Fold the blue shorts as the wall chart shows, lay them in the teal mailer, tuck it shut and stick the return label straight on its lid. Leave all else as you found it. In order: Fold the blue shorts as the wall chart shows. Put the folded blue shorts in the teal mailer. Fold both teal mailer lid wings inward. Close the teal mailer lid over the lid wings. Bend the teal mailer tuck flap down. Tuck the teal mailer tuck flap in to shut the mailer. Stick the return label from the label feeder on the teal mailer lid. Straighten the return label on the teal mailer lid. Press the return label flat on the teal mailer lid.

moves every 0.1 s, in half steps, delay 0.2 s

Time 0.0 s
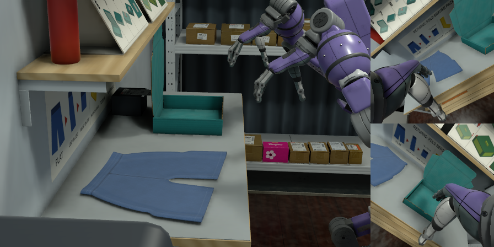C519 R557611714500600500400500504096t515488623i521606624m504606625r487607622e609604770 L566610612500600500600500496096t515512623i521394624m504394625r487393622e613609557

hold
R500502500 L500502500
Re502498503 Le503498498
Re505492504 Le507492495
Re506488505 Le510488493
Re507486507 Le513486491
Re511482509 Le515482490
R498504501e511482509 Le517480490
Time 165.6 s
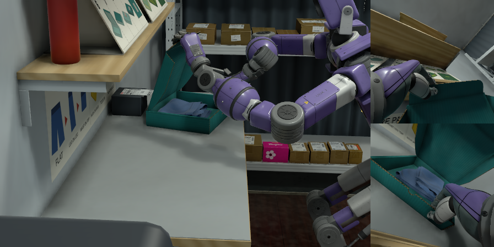C519 R543657742490599503404489527000t515540623i519552624m505551625r486549622e583613809 L501594722454505589514599501000t517459624i522444627m504449624r488453620e575635631

L483516507506500513500t499473487i497529486r500501500
R502514499t503535480m500488493 L478514511505500511500
L475514510504500509500
L475516510504500512500m500508496r501503499
Rm497485491 L477518509505498514500
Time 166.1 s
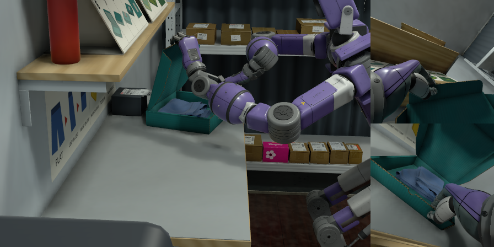C519 R543657742490599503404489527000t515540623i520552624m508551625r486549622e583613809 L498595724454495589502600506000t516459624i521445627m504448625r487451621e573636636

L481520508505498514500
L483522507504500512500t499474488r501505498
Ri500481490m499487492r503490494 L483524507504500512500
L483524507506500513500
L485524506506498513500
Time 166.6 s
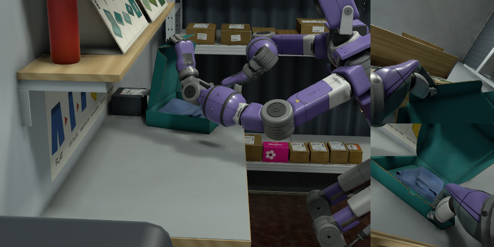C519 R543657742490599503404489527000t515540623i520552624m506551625r486549622e583613809 L495596725456484588487599511000t515459624i521447626m503448625r488450622e570636644

Rm499486492r504489494 L486524505503498510500i498526487m502509495r501507496
L488524504501500509500
L491520504502500506500
Ri499482491m501489495r500491494 L492518503502500503500
hold
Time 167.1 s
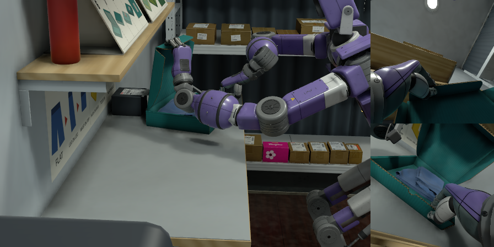C519 R543657742490599503404489527000t515540623i520552624m503551625r490549622e583613809 L494599725458474587475595516000t514460624i521448626m505448625r487448622e568636652

L492514503499500498500
R501512502 L492512503
hold
hold
R501514502 L497506500495498489500
L503500498492498479500t501479491i499518492m500507496r501507497
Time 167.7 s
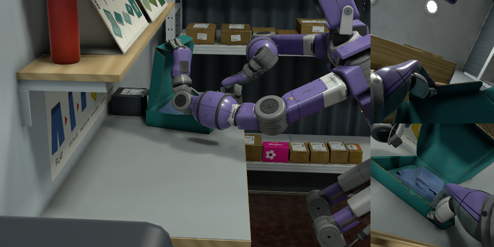C519 R543657742490599503404489527000t515540623i521552625m503551626r487550621e583613809 L494599725459472587473595517000t514460624i521448626m505448625r487448622e568636653

L509496496490500473500t500493498i500506498m500502499r500502499
L511498495488500469500t500501500i501499500m500499500r500499500
L514500492487500468500t500501500i501499500m500499500r500498500
L517500493487500468500t500499500i500501500m500501500r501500500
L517502493490500468500t500501500m500501500r501500500
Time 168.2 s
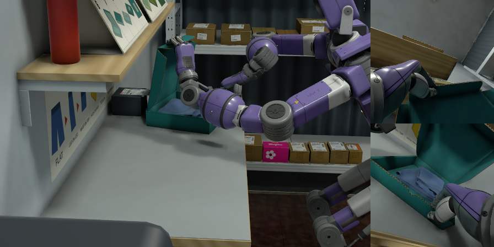C519 R543657742490599502404489527000t515540623i521552625m503551625r487550621e583613810 L496597724454488588492599510000t514461624i521445627m505446626r487447623e572638639

R501512502 L515504494488500469500t500502500i500500499m500499499r500499499
Rt504534481m502488493r502491495 L514506495489500474500t500509500i500492498m500492499r500490499
L514502495491500477500t500502500i500493499m500498499r500496499
L518498495495500482500t500505500i500492498m500495500r500494500
Rm503490494 L526494492494500485500t501508500i500492499m500492500r500493500
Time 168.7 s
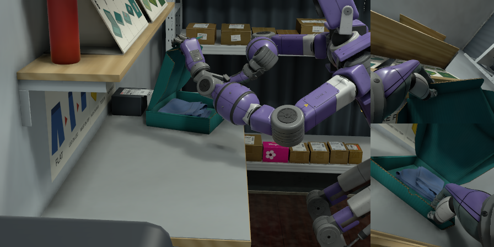C519 R543657742490599502404490527000t515540623i521552624m502551625r487550621e583613809 L501598722454509588517598499009t514466624i521442626m505441625r487440622e577637629

L535490487493500483500t501514500i500489500m500487500r500489500
L542488483493500480500t500512500i500489500m499488500r500489500
Rt503534481m502488493r502492496 L542484483492502479500t500507500i500493500r500492500
L535484487492502479500r500496500
L520490493
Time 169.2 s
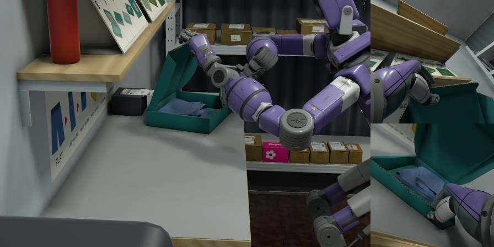C519 R543657742490599502404490527000t515540623i521552625m503551625r487550621e583613810 L510596719456522587534594493037t515479624i521427625m504427625r487427622e583637622

L508498497498500497500
Rm501487492 L500502500499500498500
hold
hold
Rm500486491
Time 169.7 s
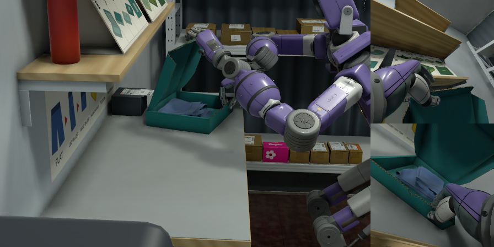C519 R543657742490599503404490527000t515540623i521552625m505551625r488550621e583613809 L514595717459528587541590490040t515481624i521426625m504426625r487425622e584637620

hold
L497502500
Rm501487492
hold
hold
Rt501518493i499491496m501493497r501496498 L498496501496498498500m500499500
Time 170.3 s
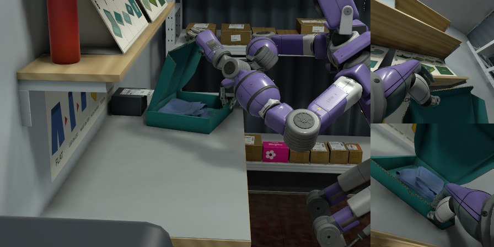C519 R543657742490599503404490527000t515540623i521552624m504551625r488550621e583613809 L514595717459528587541590490040t515481624i521426625m504426625r487425622e584636620

Rt501500500i500499500m500499500r500499500 L500494503492496496500t500501500i500499500r500499500
Rt500499500i500501500m500501500r500501500 L503492505490496493500
L503490505489496491500t500502500i500498500m500499500r500498500
R502504499 L503488505489494491500
Rt500500499i500500499m500500499r500501500 L505488507486494490500t500502500i500498500m500498500r500498500
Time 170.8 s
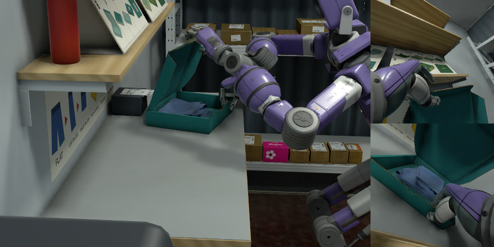C519 R543658742491600503404490527000t516538624i521554625m504553625r488551622e583613809 L515593718458536583546588485042t515482624i521424625m504425625r487424622e582634621

R500496500t500494500i500507500m500509500r500506500 L503488508486494490500
R500494500t499496500i500505500m500508499r500509500 L503488508485492489500t500502500i500498500m500498500r500498500
R500490500t500491501i500510501m500511500r500510500 L504488512484492487500
R500486500t500496501i500504501m500504501r500507500 L503488515482492488500t500502500i500498500m500498500r500498500
R500478500t500493501i500507501m500506501r500509500 L502490516482492488500
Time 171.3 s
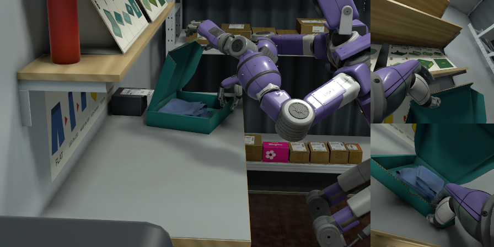C519 R543657742491600503404490527014t515533624i521561625m504562625r488560621e583613809 L516591720457551574556580477047t515484624i521422625m504422625r487421622e578628623

R500472500499502498500t500498500i500502500m500502500r500504500 L502490516482492488500t500502500i500498500m500498500r500498500
R500470500500500500500t500495500i500505500m500505500r500505500 L503490518482492488500
R501470504t500499500i500501500m500501500r500501500 L501490519481492487500t500503500i500498500m500498500r500498500
R503470525500496500500t500496500i500504500m500504500r500504500 L501492522481492487500
R505472548500492503500t500498500i500502500m500502500r500502500 L501494522481492487500i500498500m500498500r500498500
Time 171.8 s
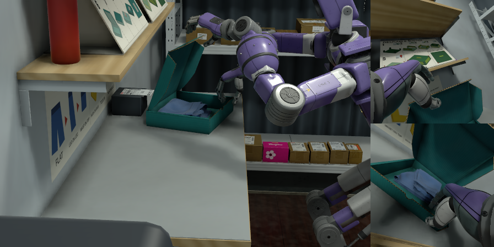C519 R543650743491600503404490527027t515526624i521568626m504568625r487568621e583609809 L516589724459568561566568469052t515487624i521419625m504420625r487419622e571618629

R506478567500488503500t500496500i500504500m500504500r500504500 L500496524481492487500t501502500m500498500
R505484580500486503500t500498500i500502500m500502500r500502500 L498498528481490487500t501502500i500498500m500497500r500498500
R500492586501484504500t500496500i500504500m500504500r500504500 L496498532481490487500t500502500r500498500
R492498586499480506500t500498500i500502500m500502500r500502500 L495496535481492487500t500502500i500498500m500498500r500497500
R483500588499480506500t500496500i500504500m500504500r500504500 L494498536482492485500t500502500i500498500
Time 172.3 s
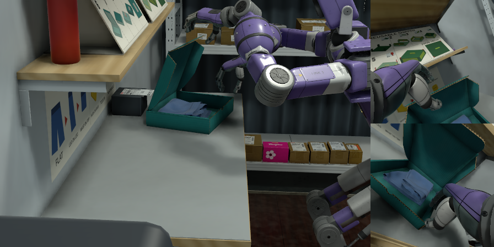C519 R544644760488599502402487516036t515522624i521573626m504573625r487573622e600607827 L516588731464582544577553464058t515490625i521417625m504416625r487416622e565606640

R476500588499480506500t500498500i500501500m500502500r500502500 L493498539482492485500t500502500i500497500m500498500r500498500
R471500574500480507500t500496500i500503500m500503500r500503500 L492498540482492488500t500502500
R469502564500480507500 L492498540482492488500t500503500i500498500m500498500r500498500
R461504552499480506500t500497500i500503500m500502500r500502500 L492498537482492488500t500502500
R452506543499482506500r500502500 L494500536482492488500t500503500i500498500m500497500r500497500
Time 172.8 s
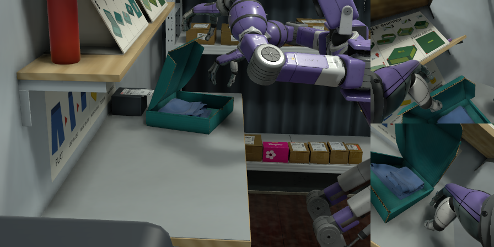C519 R538644781482598499402482497045t515517624i521577626m504577625r487577622e622607838 L514588740473592527585536462064t515493625i521413625m504414625r487413622e561595656

R445508536499484506500t500498500m500502500r500502500 L494502533482492488500t500502500
R440510533501486504500i500502500r500502500 L493508532482492488500t500502500i500497500m501497500r500498500
R434512527501486504500i500501500e471498491 L493526532486494490500t500502500
R430514522501488504500t501499500i500501500m500501500r500501500 L495544528490494493500m500499500
R432512518499490506500 L496546515494496495500
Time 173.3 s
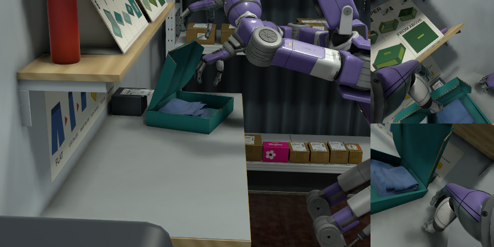C519 R523647791479598495404479482050t514515624i521579626m504579626r487580622e620608837 L513591749482598510591520463071t515496625i521410625m504410625r487410622e562587672

R434514515500490503500 L499542506496498498500
R438512509500490503500t500499500 L501538502
R446512506501492504500 L502532499
R466508504 L502520499
R488502501501498502500
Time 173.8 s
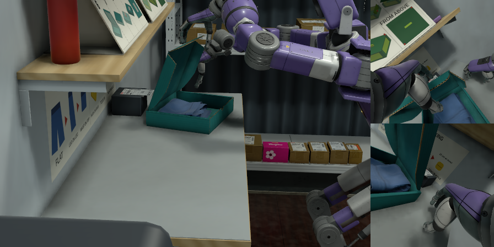C519 R505650795477597493407476473051t515514624i521580626m504580626r487580622e609610832 L513602751484599506592517465072t515497625i521410625m504410625r487410622e561592674

L502500499
hold
L502500499
L511500495501500502500
L519502489e499498478
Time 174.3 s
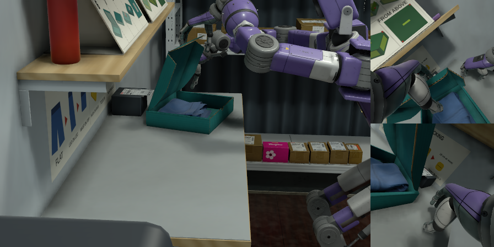C519 R504651795476597493407475472051t515514624i521580626m504580626r487580622e608610832 L513603751484599506592517465072t515497625i521410625m504410625r487410622e561593673

L522506489e499504478
L522508489e498508484
L523512491500500500500e498510484
L527512490
L529518489
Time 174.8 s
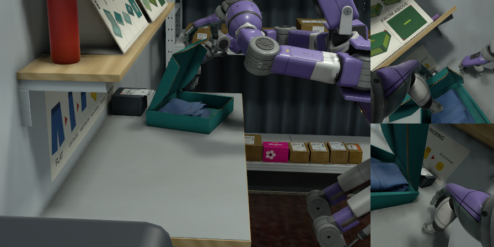C519 R504651795476597493407475472051t515514624i521580626m504580626r487580622e608610832 L519605748483598507592518465072t515497625i521410625m504409625r487410622e561594668

L529520489
L529520489
L527522490
L526520492
L521518492
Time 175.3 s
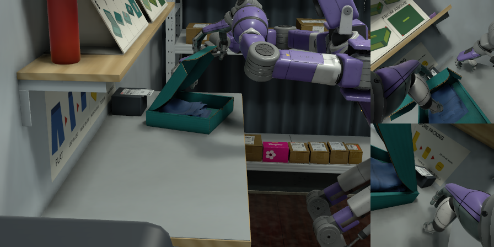C519 R504651795476597493407475472051t515514624i521580626m504580626r487580622e608610832 L527610745483598507592519465072t515497625i521409625m504409625r487410622e560598664

L515516494
L512512496r501500500
Li500502501m501503501
Li500503501
Li500504501m501504501
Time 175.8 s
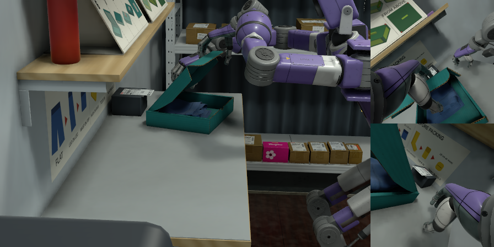C519 R504651795476597493407475472051t515514624i521580626m504580626r487580622e608610832 L531612744482598507592519465075t515497625i521407625m504407625r488408622e560600662

Li500504500m500504500
R502498499 Li500504500m500504500
R514492500494504502500 L498502501i500504500m500504500
R530484498490510503500 L497498502m500504500
R543478494485514503500 L495494503
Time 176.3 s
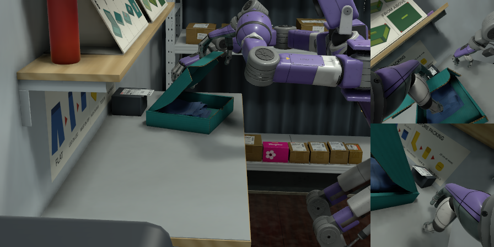C519 R505650795476597492407474474051t515514624i521580626m504580626r487580622e609610832 L530613744483598507592519465072t515497625i521410625m504409626r488409622e560600662

R545476488482516503500 L492492503m500503500
R547472484481518504500 L491492504
R547470479481518504500 L491492504
R546466472481516504500 L492492503i500499500m500501500
R543466464482516503500 L492494503i500498500m500500499
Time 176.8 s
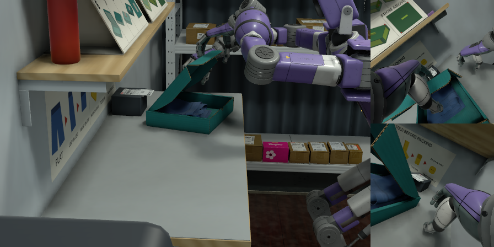C519 R517643791470593481406468493051t515514624i521580626m504580626r487580622e621609838 L528611745483598507592518465070t515497625i521412626m504412626r488409622e560599663

R537468455482516503500 L494494502
R532470448485514503500 L494496502m500499500
R526472450487512502500 L496498501
R519478455488510501500 Lm500499500
R512490465
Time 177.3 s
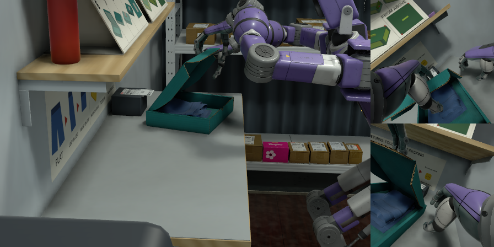C519 R526634779463589472407465511051t515514624i521580626m504580626r487580622e624608839 L527610745483598507592518465071t515497625i521410626m504411625r488409622e560598664

R505502477498500501500 Lm500499500
R503506483 L500500500
R502506486
R502508486 L502502499
R502508486e494496499 L504504499
